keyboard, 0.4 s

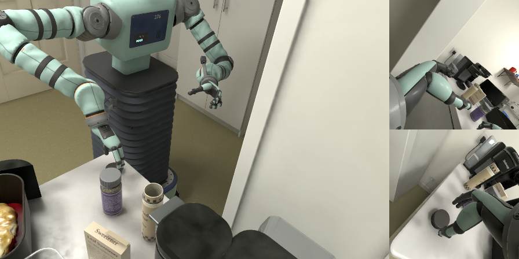R -168 622 653, 1 100 0, 66 -1 -75, 65, tips 12 0 105, 18 78 106, 3 78 105. L 82 480 819, -61 0 -79, -79 -1 61, 74, tips 13 4 104, 18 -83 105, 3 -82 105. Camera 1526, 7 59 80, 99 -12 0

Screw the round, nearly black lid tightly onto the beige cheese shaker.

R> f7
